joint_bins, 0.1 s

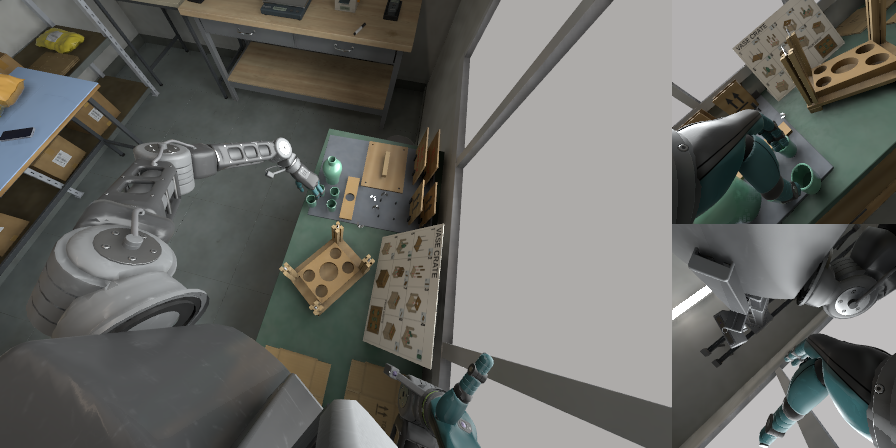R joints -37 16 -17 137 4 75 -5, 255 -161 636, 67 20 72, -68 -23 70, 96, tips 15 -12 123, 21 106 124, 4 106 125, -13 107 122. L joints 28 60 -60 63 123 -51 -100, 448 442 119, 1 -1 -100, -34 94 -1, 57, tips 15 -11 124, 24 -83 125, 7 -83 125, -10 -40 66. Torso joints 605. Base. Head 45 69. Camera 200 40 943, 26 26 -93, 71 -71 0

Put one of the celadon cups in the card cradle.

128 128 128 128 128 128 128 255 128 128 128 128 128 128 128 128 128 128 128 128 128 125 128 124 128 127 126 150 128 128 128 128 128 128 128 128 128 128 128 128 128 128 128 128 128 128
